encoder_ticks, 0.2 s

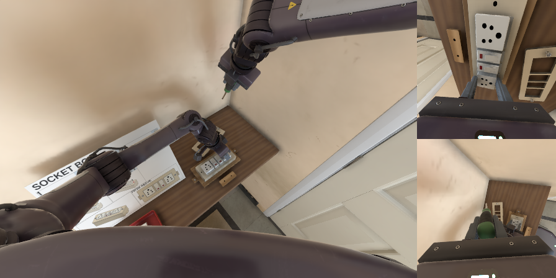R joints 126 13 -133 91 -41 10 -155, 620 -36 369, 43 14 -89, -47 -80 -36, 29. L joints 42 11 -59 60 -57 -30 59, 520 -36 56, 11 -37 -92, 75 64 -17, 41. Torso joints 926. Base. Head 4 57. Camera 128 5 774, 55 4 -84, 7 -100 0
3479,2192,540,3086,1578,2162,286,29,2522,2176,1381,2735,1403,1702,2722,41,926,0,0,2048,2093,2692

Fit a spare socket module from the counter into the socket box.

3479,2191,540,3085,1579,2162,286,0,2523,2175,1381,2731,1404,1703,2720,56,926,0,0,2048,2093,2692
